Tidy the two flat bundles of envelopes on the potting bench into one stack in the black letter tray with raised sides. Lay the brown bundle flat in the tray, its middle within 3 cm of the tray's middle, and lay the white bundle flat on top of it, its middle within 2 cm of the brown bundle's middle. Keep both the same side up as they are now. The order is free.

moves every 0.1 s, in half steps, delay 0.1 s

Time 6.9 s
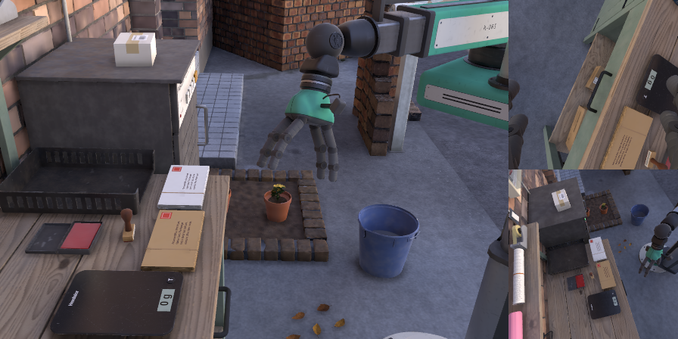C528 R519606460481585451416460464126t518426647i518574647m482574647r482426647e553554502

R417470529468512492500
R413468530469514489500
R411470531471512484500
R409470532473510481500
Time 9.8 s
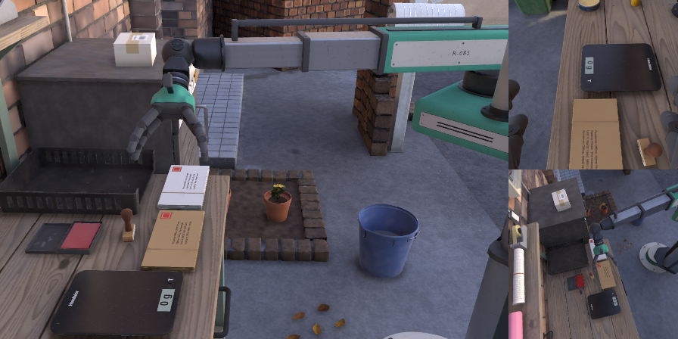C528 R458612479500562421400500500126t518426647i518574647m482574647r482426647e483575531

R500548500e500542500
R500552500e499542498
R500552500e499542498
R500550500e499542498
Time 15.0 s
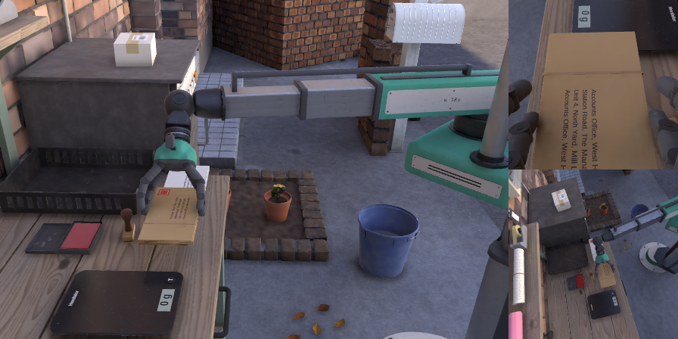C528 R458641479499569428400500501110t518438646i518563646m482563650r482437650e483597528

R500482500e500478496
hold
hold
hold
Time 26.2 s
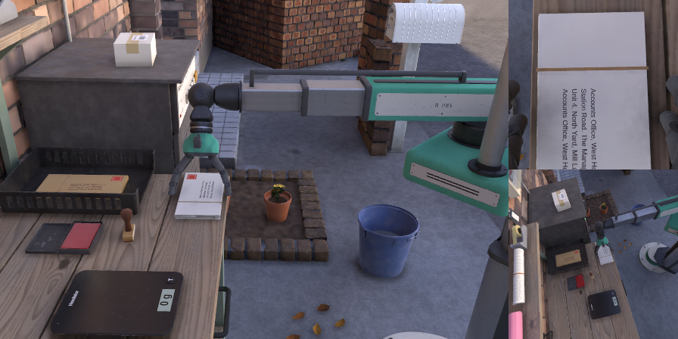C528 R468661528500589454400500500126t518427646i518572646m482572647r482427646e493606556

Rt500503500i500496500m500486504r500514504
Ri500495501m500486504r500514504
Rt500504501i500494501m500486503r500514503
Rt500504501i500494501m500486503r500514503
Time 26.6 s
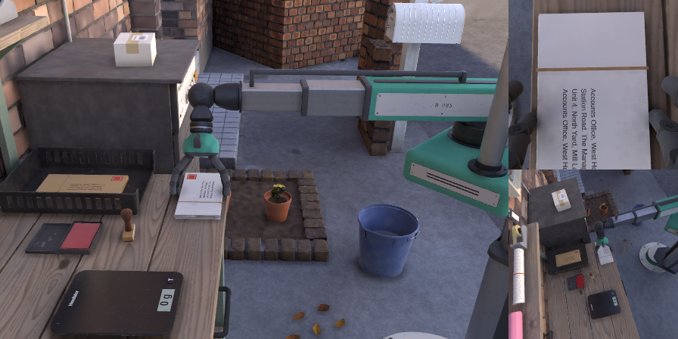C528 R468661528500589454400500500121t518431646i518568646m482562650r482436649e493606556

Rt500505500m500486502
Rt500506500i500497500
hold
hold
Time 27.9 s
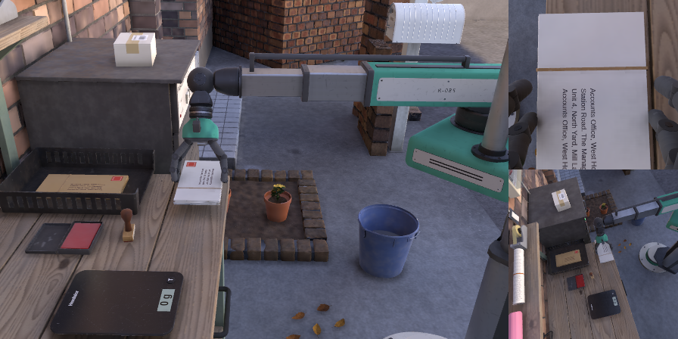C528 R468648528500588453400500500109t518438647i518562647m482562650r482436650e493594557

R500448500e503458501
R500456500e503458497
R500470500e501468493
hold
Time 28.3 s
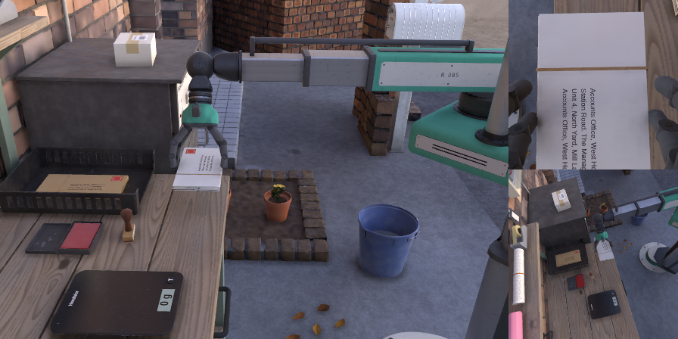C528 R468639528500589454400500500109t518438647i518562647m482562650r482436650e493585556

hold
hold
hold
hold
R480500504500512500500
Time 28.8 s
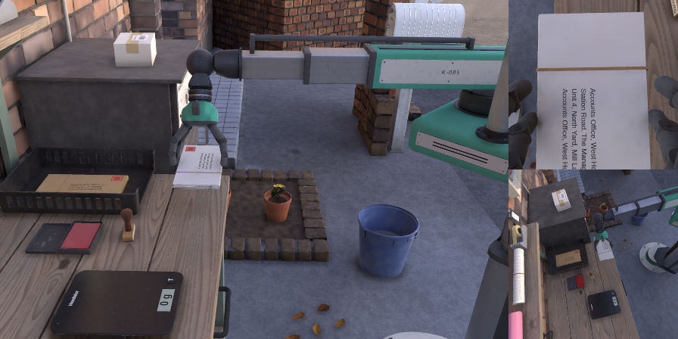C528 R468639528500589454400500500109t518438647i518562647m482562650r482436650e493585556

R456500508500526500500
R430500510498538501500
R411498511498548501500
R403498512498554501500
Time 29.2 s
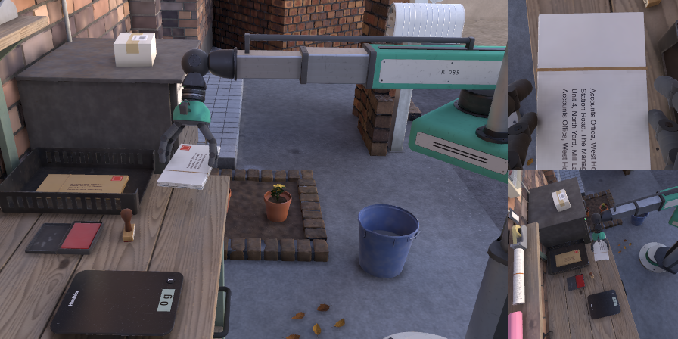C528 R456639529490589455402500522109t518438647i518562647m482562650r482436650e486585557

R403498512498554501500
R406498514499554503500
R403498512499554503500
R403498512499554503500
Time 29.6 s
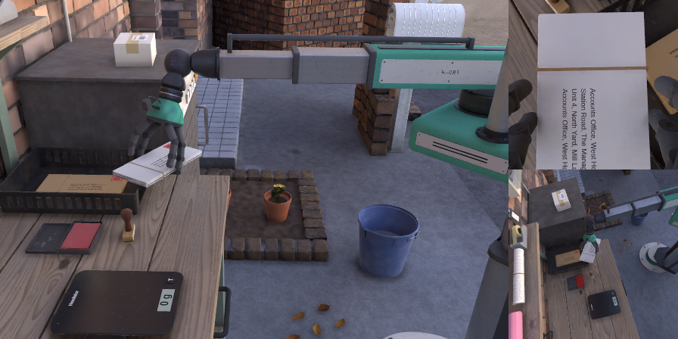C528 R434639532472588462420500560109t518438647i518562647m482562650r482436650e475585555

R403498512499554503500
R405498512499556503500
R405498512499556503500
R402498511499554503500
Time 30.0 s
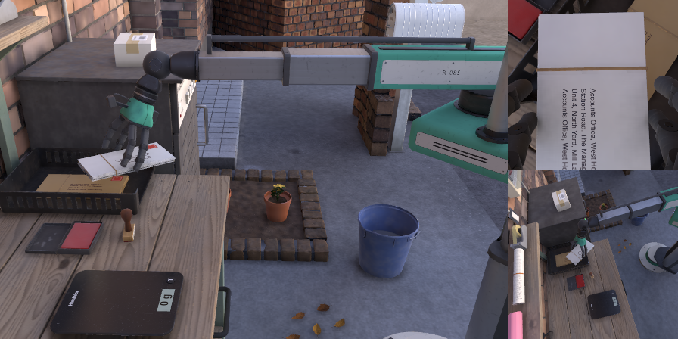C528 R412638535457587476451500587109t518438647i518562647m482562650r482436650e461585550

R404498510499552503500
R415498510499548503500
R430498508501540502500
R446498505501530502500
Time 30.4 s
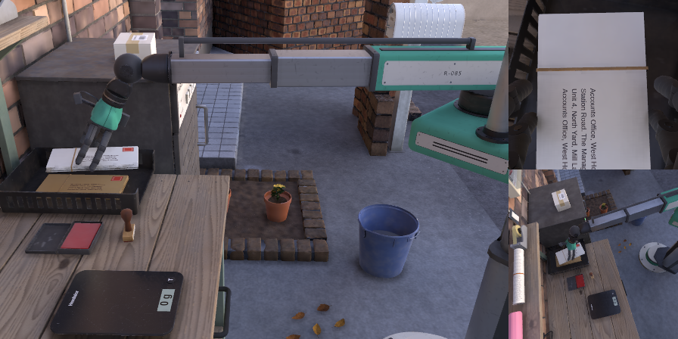C528 R392638537450587493487500599109t518438647i518562647m482562650r482436650e446585542

R462500503501522502500
R482500503
hold
R503498501500500500500
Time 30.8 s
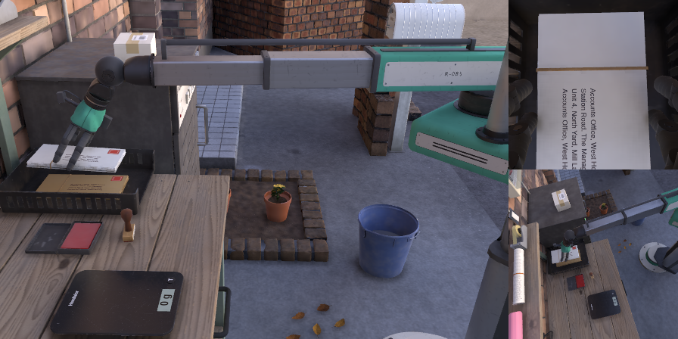C528 R385638538449586500500500600109t518438647i518562647m482562650r482436650e441585540

R502498499
R500500500
R500510500e498510501
R500526500e500526500
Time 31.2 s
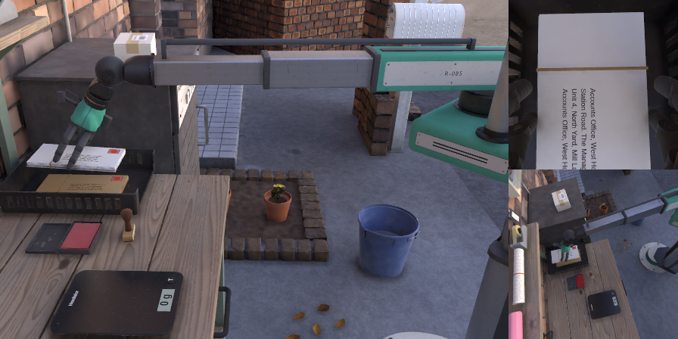C528 R385638538449586500500500600109t518438647i518562647m482562650r482436650e441586540

R500542500e498538501
R500552500e494544500
R500556500e492544501
R500554500e494544500
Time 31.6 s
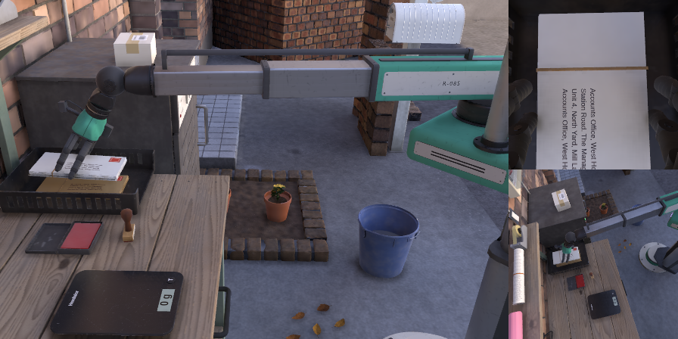C528 R385647538450587500500500600109t518438647i518562647m482562650r482436650e440595540

R500550500e500542500
R500538500e506542500
R500522500e506526500
hold
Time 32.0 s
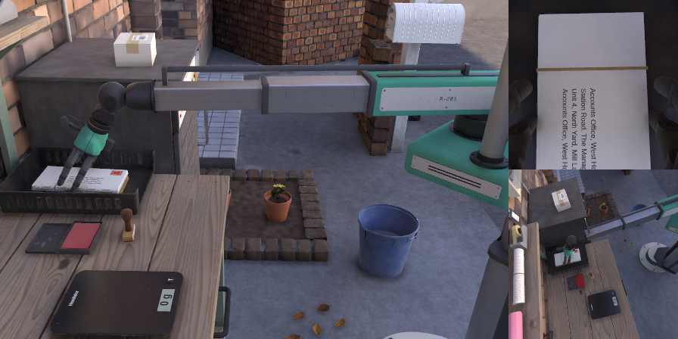C528 R385656538449586500500500600109t518438647i518562647m482562650r482436650e441603540

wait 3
Rm500492502r500508502
Rm500499500r500501500
Rt500499500i500501500m500501500r500499500
Rt500497500i500503500m500502500r500498500
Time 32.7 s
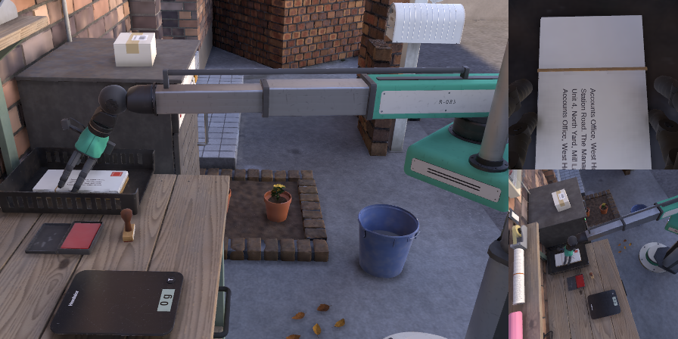C528 R385656538449586500500500600109t518438647i518563647m482563650r482435649e441603540

R504494500499500507500t500495500i500505500
R506486500499500513500t500492500i500509500m500503500r500499500
R513476501500500520500t500494501i500509500m500506499r500496499
R520468500500500526500t500495500i500506500m500507498r500494498
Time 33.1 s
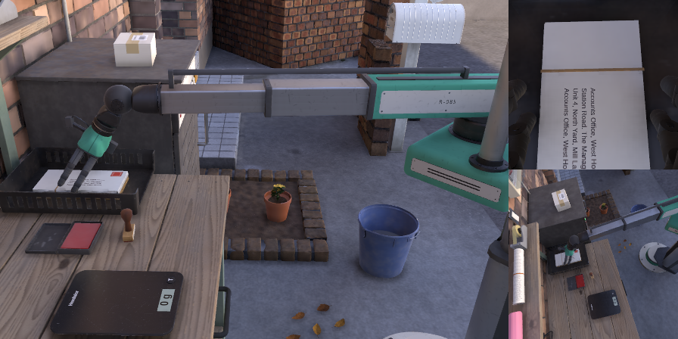C528 R386653538442581500500500600126t518430647i518572647m482567649r482433649e447603540

R538458503501500532500t500497500m500506498r500494498
R558452504501500534500m500504498
R578456504502500530500t500498500r500497499
R593464504501500523500m500502499
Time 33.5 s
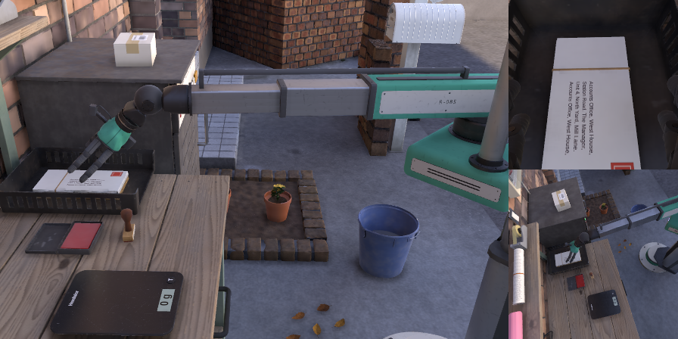C528 R398643539424565500500500600126t518426647i518574647m482573647r482427647e469603541

R600476506500500515500
R603484507499500509500
R603492507500500504500
R600496506499500503500
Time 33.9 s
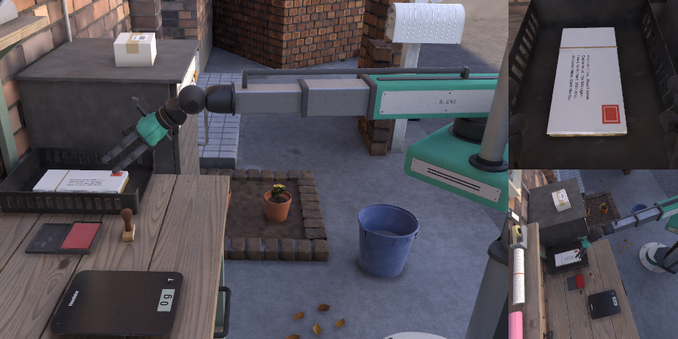C528 R420639541419559500500500600126t518426647i518574647m482574647r482426647e495603543

R589498506
R576500505
R555500503
R538500502
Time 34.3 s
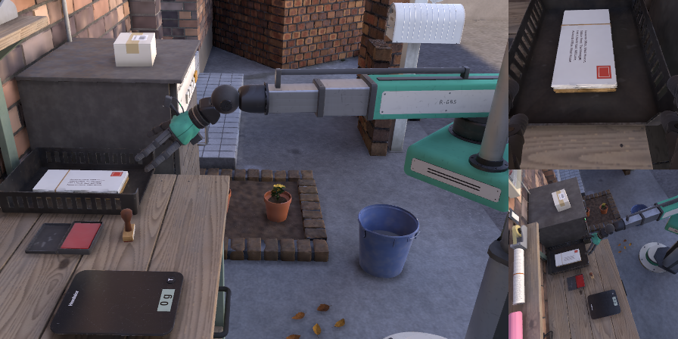C528 R437639542418558500500501600126t518426647i518574647m482574647r482426647e512603545

R520502500
hold
hold
hold
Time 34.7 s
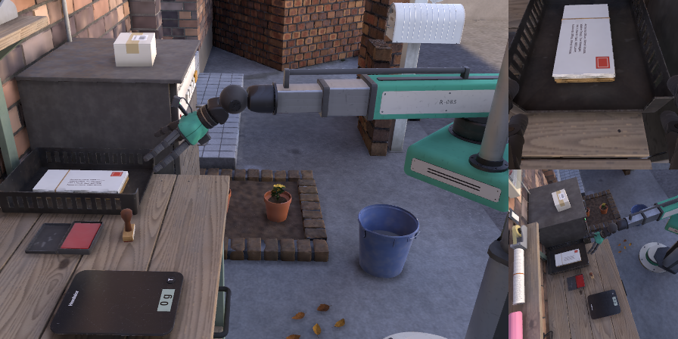C528 R440639542419558500500501600126t518426647i518574647m482574647r482426647e515603545

hold
hold
hold
hold
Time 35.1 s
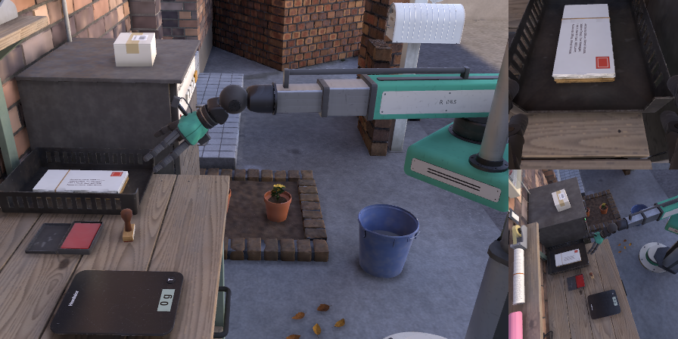C528 R440639542419558500500501600126t518426647i518574647m482574647r482426647e515603545

hold
hold
hold
hold
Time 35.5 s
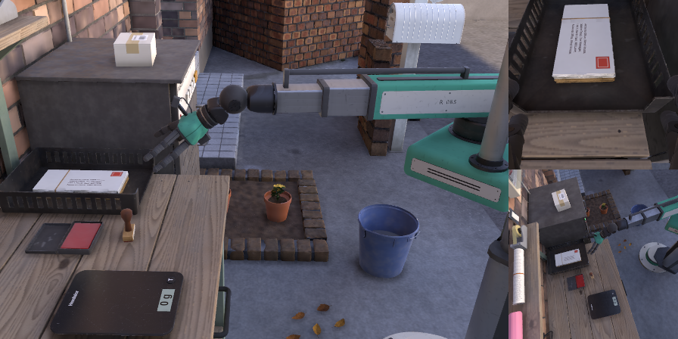C528 R440639542419558500500501600126t518426647i518574647m482574647r482426647e515603545

done
